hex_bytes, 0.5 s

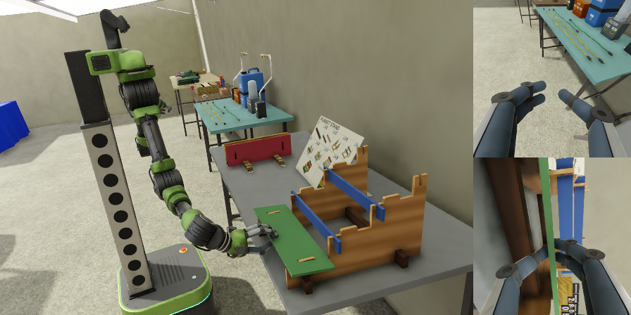R 42 606 884, 97 6 24, 5 -100 3, 2, tips 0 -11 145, 12 9 146, -12 9 146. L -531 419 2190, 16 57 81, 98 0 -19, 19, tips 0 18 146, 12 -18 146, -12 -17 147. Base. Camera 692, -4 35 94, 99 12 0

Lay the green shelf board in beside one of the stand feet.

8047D480383E8007F7FFF800800800800800800800800800800800800800800800DA7800800800800800800800800800800800800
